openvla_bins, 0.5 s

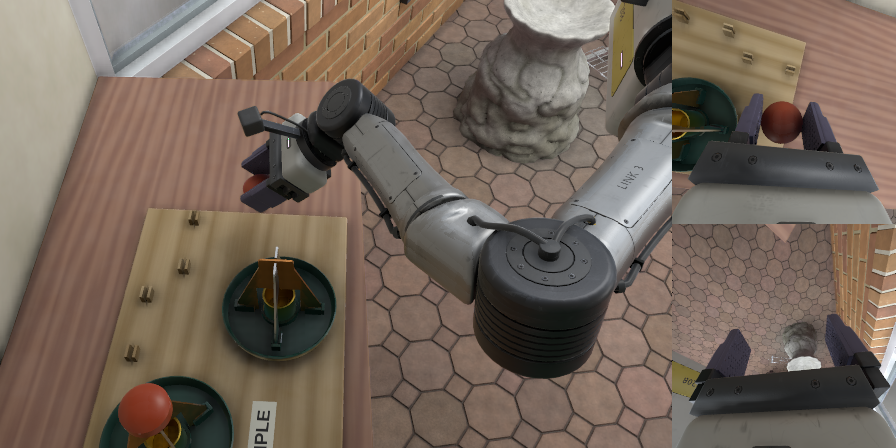R 112 -453 893, -7 60 80, -73 -58 37, 94. L -107 -55 784, -76 42 50, -7 -82 57, 49. Base. Camera 1496, 4 -58 -81

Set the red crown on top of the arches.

128 128 128 128 128 128 255 146 153 42 129 99 88 107 128 128 128
